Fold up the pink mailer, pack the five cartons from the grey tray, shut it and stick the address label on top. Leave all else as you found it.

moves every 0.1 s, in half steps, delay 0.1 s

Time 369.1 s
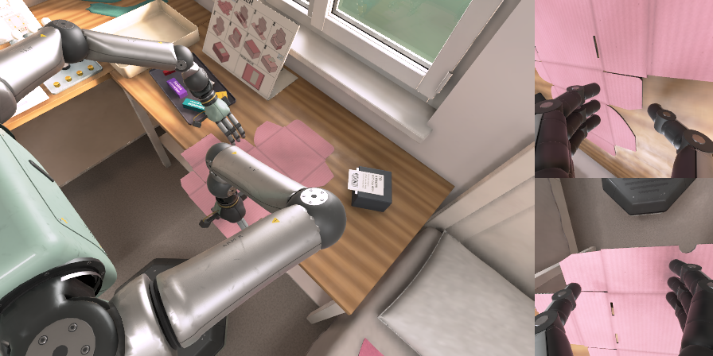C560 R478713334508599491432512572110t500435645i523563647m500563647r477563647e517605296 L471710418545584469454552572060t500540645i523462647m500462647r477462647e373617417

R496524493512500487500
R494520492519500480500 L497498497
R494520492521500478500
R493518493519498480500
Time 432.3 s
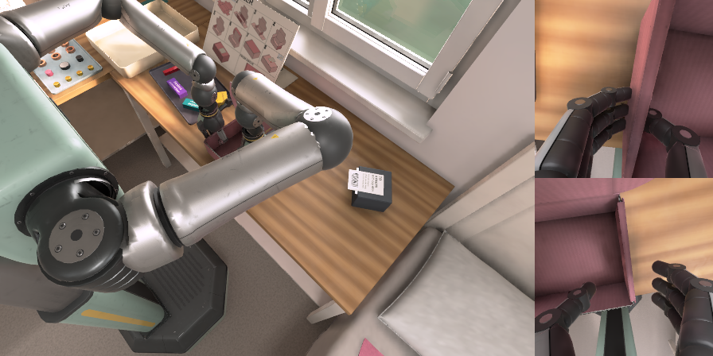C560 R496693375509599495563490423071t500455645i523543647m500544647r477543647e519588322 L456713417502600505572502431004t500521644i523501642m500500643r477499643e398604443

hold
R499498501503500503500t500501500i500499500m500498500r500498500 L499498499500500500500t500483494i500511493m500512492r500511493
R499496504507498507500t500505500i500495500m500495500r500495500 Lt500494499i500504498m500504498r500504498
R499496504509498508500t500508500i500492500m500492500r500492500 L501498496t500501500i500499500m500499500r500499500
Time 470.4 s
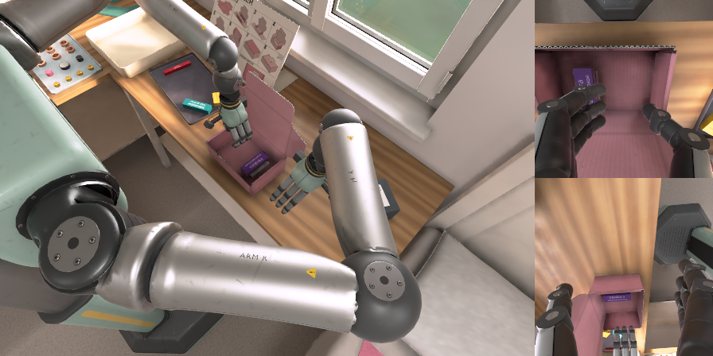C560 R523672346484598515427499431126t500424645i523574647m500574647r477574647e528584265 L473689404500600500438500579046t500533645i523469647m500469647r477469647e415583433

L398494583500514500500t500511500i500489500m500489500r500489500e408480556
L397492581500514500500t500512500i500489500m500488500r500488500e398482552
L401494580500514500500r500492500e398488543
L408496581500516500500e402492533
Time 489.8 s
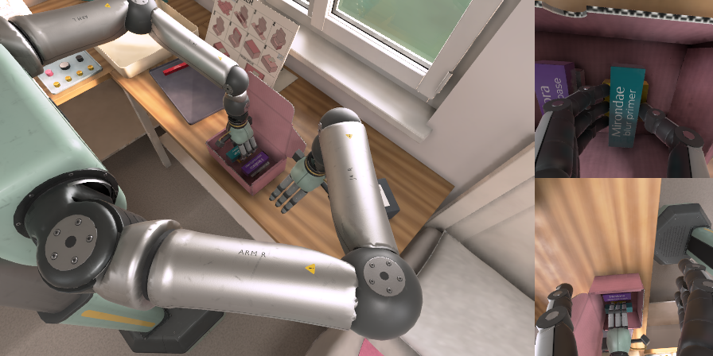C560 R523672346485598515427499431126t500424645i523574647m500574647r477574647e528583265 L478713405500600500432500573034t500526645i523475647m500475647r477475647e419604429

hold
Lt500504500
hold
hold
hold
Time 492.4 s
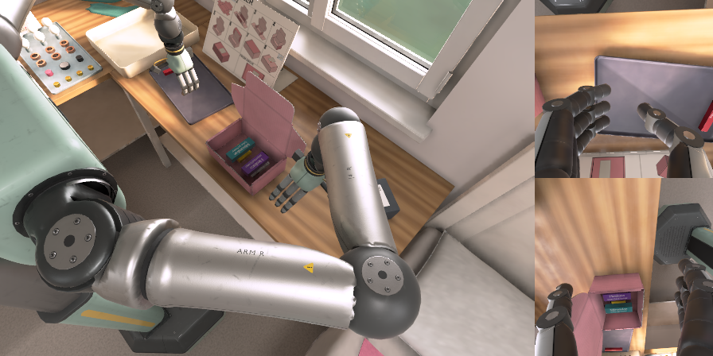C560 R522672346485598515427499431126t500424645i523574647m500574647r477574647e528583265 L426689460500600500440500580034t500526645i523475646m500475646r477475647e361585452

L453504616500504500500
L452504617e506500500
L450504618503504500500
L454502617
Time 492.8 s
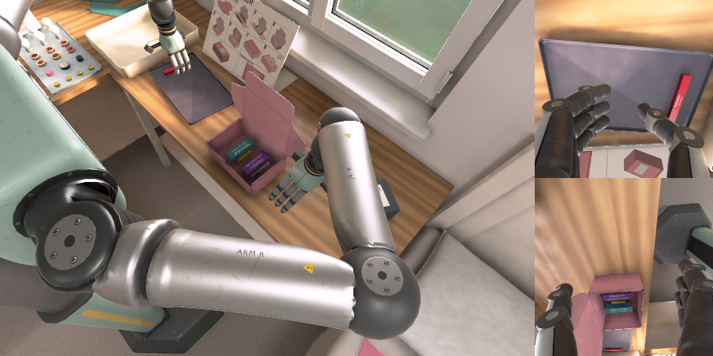C560 R522672346485598515427499431126t500424645i523574647m500574647r477574647e528583265 L416690486500600499441501581034t500526645i523475646m500475646r477475647e358586452

L458504607501504501500
L461504596e555536500
L466502581503502500500e554540499
L472502559
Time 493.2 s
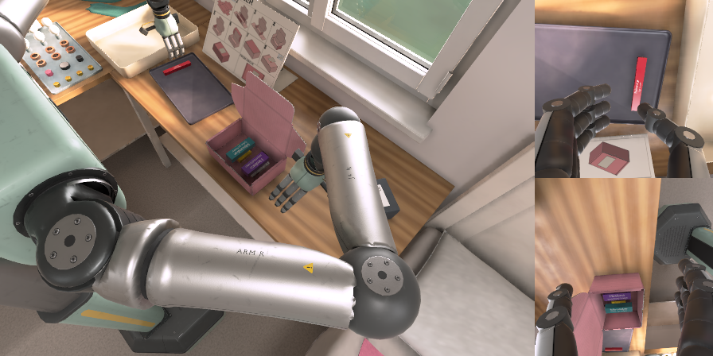C560 R522672346485598515427499431126t500424645i523574647m500574647r477574647e528583265 L407691509500600499443501582034t500526645i523475646m500475646r477475647e366590452

L485498533
hold
hold
hold
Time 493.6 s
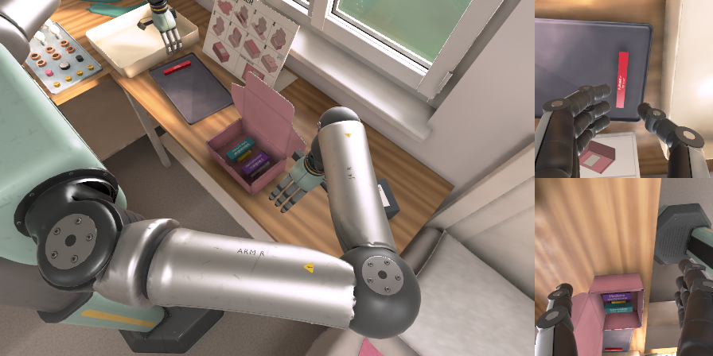C560 R522672346485598515428499431126t500424645i523574647m500574647r477574647e528583265 L405692515500600500444500583034t500526645i523475646m500475646r477475647e372594452

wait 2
L500498497
L501496496
L500496494
hold
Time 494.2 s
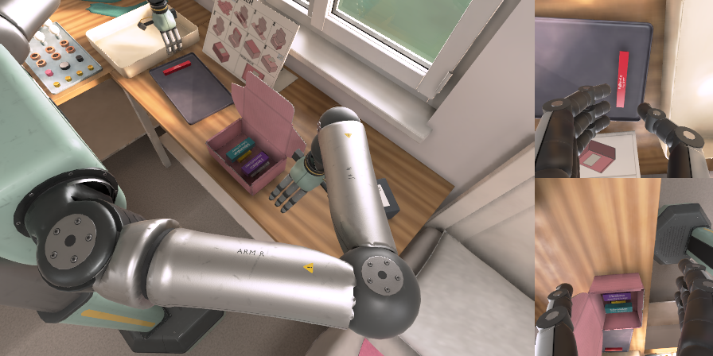C560 R522672346485598515427499431126t500424645i523574647m500574647r477574647e528583265 L405691515500600500444500583034t500526645i523475646m500475646r477475647e372594452

hold
hold
L498538496t500501500i500499500m500499500r500499500
L498576493
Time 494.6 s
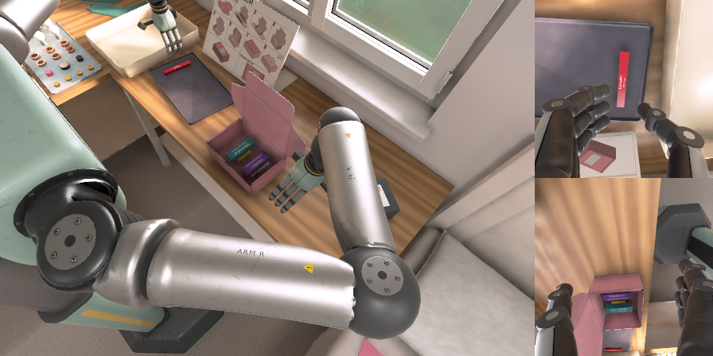C560 R522672346485598515428499431126t500424645i523574647m500574647r477574647e528583265 L405692515500600500443500582034t500526645i523475646m500475646r477475647e372593452

L498586493i500499500
L498572496t500501500m500499500
L497558494
L497544494
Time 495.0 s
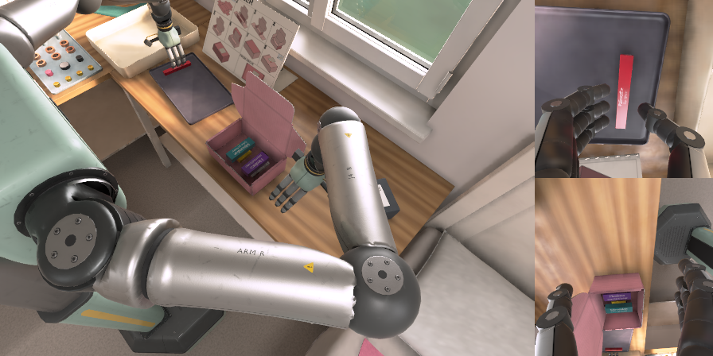C560 R522672347485598514428499431126t500424645i523574647m500574647r477574647e528583265 L405710514500600500444500583036t500527645i523474646m500474646r477474647e378605450

L498534496
L498526496
L498514496500502500500
hold
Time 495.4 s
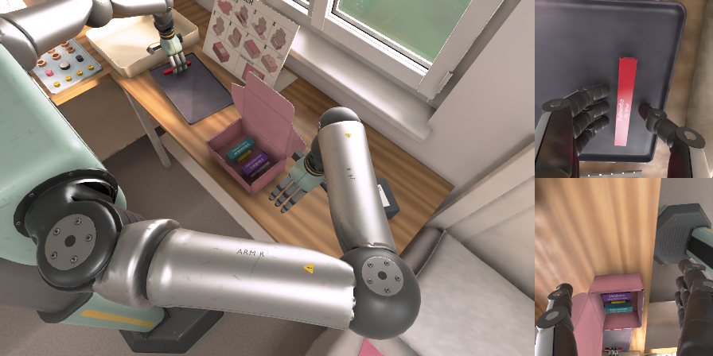C560 R522672346485598515427499431126t500424645i523574647m500574647r477574647e528583265 L405717514500600500443500582036t500528645i523474646m500474646r477474647e382613447

hold
hold
L497498497t500497500i500503500m500503500r500503500
Lt500495500i500505500m500504500r500505500
Lm500504500
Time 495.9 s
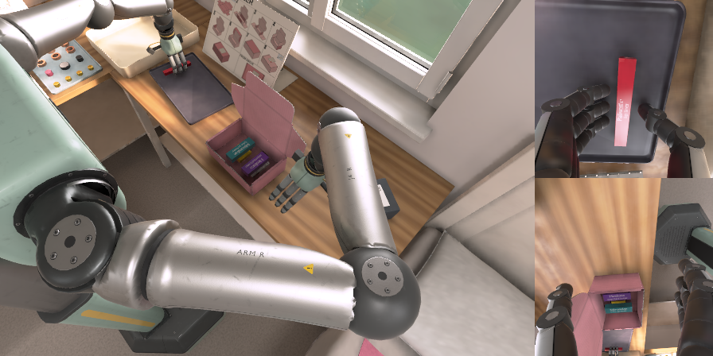C560 R522672346485598515427499431126t500424645i523574647m500574647r477574647e528583265 L405717514500600500444500583034t500527645i523475646m500475646r477475646e383614447

Lt500495500i500505500m500504500r500505500
L498498493t500495500i500504500m500504500r500505500
Lt500494500i500504500m500504500r500505500
Lt500494500i500505500m500504500r500505500
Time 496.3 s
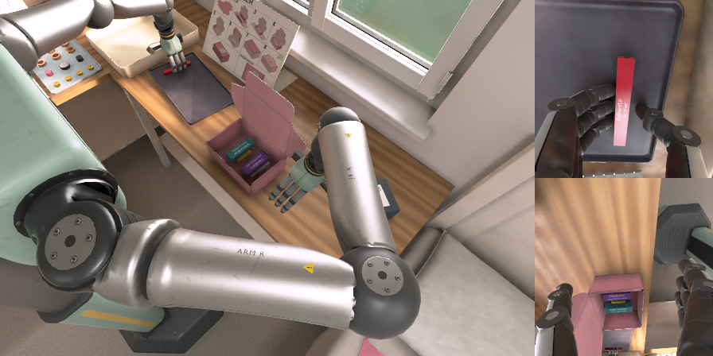C560 R522672346485598515428499431126t500424645i523574647m500574647r477574647e528583265 L405717515500600500444500583025t500523645i523481646m500480646r477481646e383614447

Lt500494499m500504500r500505500
Lt500494499i500505500m500504500r500505500
Lt500494499i500505500m500504500r500505500
Lt500499500i500500501m500504500r500500499
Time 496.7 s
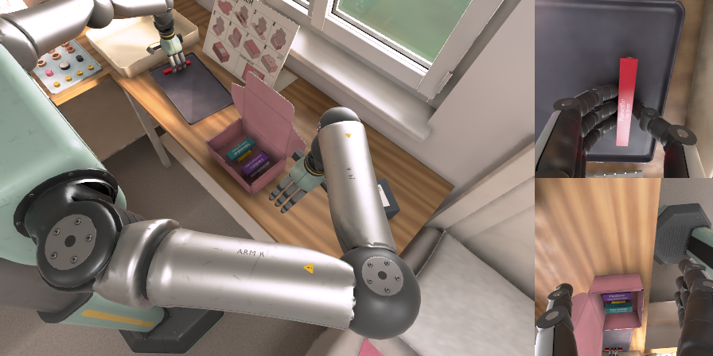C560 R522672346485598515427499431126t500424645i523574647m500574647r477574647e528583265 L405717514500600500444500583017t500519645i523485647m500484646r477486647e383613447

Li500499500m500504500r500499500
Lt500497499i500502499m500501500r500502499
Lt500492497i500505498m500502499r500505499
Lt500488496i500507498m500504498r500507498
L498480496t500485494i500508497m500506497r500507497
L498432496r500507498
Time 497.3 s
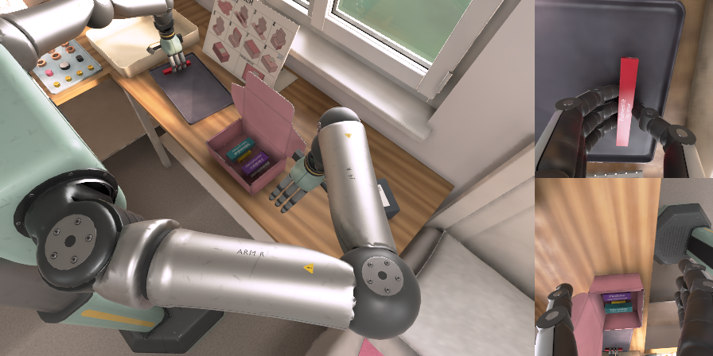C560 R522672346485598515427499431126t500424645i523574647m500574647r477574647e528583265 L405717514500600500444500583014t500518645i523486647m500486646r477487646e383613447

L500396486500502500500t500487495
L510394457500510500500
L523418427500518500500i500507498r500508497
L535448403500524500500
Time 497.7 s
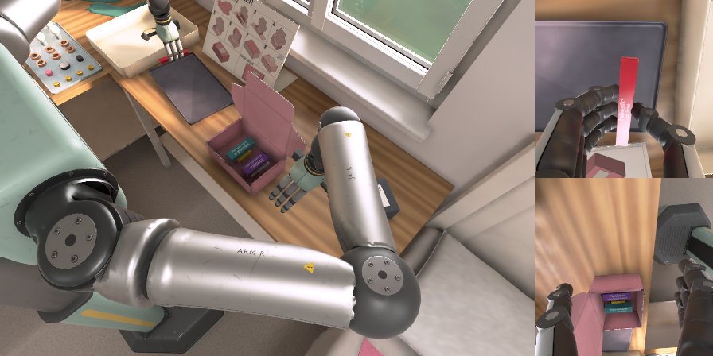C560 R522672346485598515428499431126t500424645i523574647m500574647r477574647e528583265 L407697509500600500449500586013t500517645i523487646m500486646r477487647e370598452

L543474392499528501500
L546484386497532500500e477480500
L546486386497532500500e492480500
L546484383499532499500
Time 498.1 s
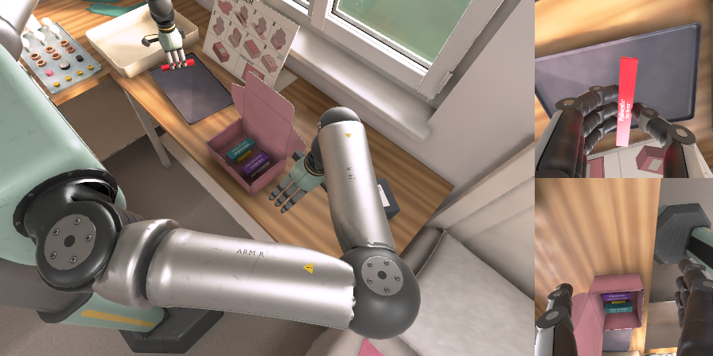C560 R522672346485598514427499431126t500424645i523574647m500574647r477574647e528583265 L416691486500600500468499595013t500517645i523486647m500486646r477487647e358590452

L546482383499530499500
L543484383499530501500
L543484386499532501500
L544486387499532499500e544492498
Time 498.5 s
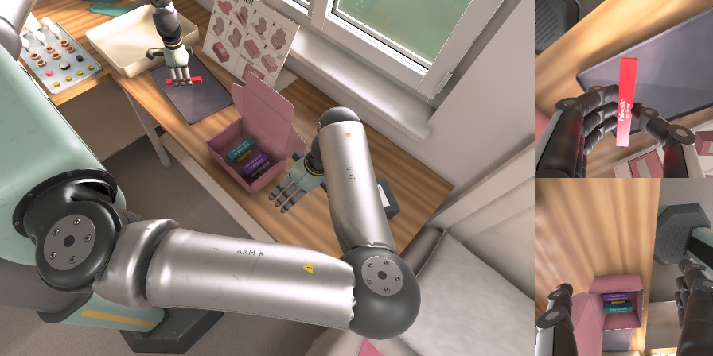C560 R522672346485598515427499431126t500424645i523574647m500574647r477574647e528583265 L426688461500600501491499600013t500517645i523486647m500486646r477487647e359588452

L546486386499532499500e549488498
L550486387497532500500e566490494
L557488394499532501500
L572496402500534500500
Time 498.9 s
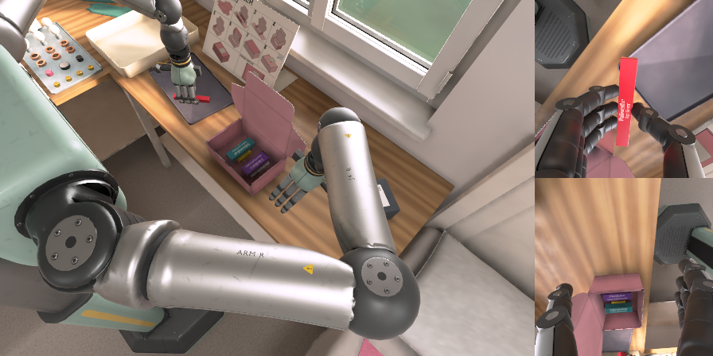C560 R522672346485598515427499431126t500424645i523574647m500574647r477574647e528583265 L437685438500600500515500599013t500517645i523486647m500486646r477487647e369585452

L583502411499536499500
L590504417499538499500
L593506420500538500500e612498458
L593506423500538500500
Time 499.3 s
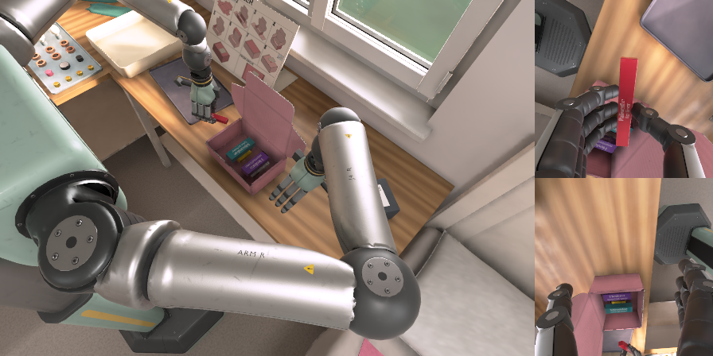C560 R523672346485598515427499431126t500424645i523574647m500574647r477574647e528583265 L455686419500600500542500591013t500517645i523486647m500486646r477487647e391586447

L592506425499536499500
L590508423499536499500
L583518430500534497500
L567542445501528499500
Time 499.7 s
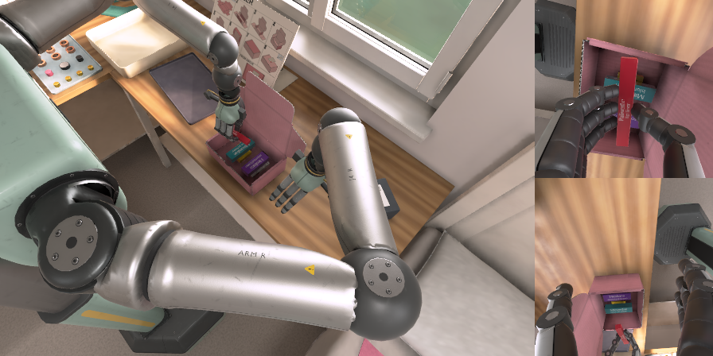C560 R523672346485598515427499431126t500424645i523574647m500574647r477574647e528583265 L476688403499600500565501576013t500517645i523486647m500486646r477487647e413587435

L545562465501518499500
L520566488
L504560501499502499500
L497548503
